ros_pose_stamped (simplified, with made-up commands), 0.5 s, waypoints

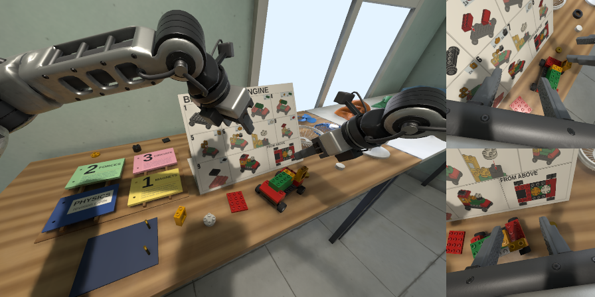R 493 -185 883, 54 33 -77, 53 -85 0, 56. L 466 12 970, 54 -38 -75, -57 -82 0, 56. Base. Camera 128 10 1132, 82 9 -57, 11 -99 0
right_pose: {position: {x: 0.4932, y: -0.1849, z: 0.8828}, orientation: {x: -0.905, y: -0.262, z: -0.323, w: 0.092}}
right_gripper: {position: 0.0558}
left_pose: {position: {x: 0.4658, y: 0.0120, z: 0.9700}, orientation: {x: 0.894, y: -0.280, z: 0.333, w: 0.107}}
left_gripper: {position: 0.0561}
base: {forward: 0.0000, left: 0.0000, turn_left: 0.000}

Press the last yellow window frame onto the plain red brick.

right_pose: {position: {x: 0.4068, y: -0.0072, z: 0.8530}, orientation: {x: -0.812, y: -0.481, z: -0.284, w: 0.169}}
left_pose: {position: {x: 0.4806, y: 0.2068, z: 1.0028}, orientation: {x: 0.916, y: -0.197, z: 0.343, w: 0.073}}
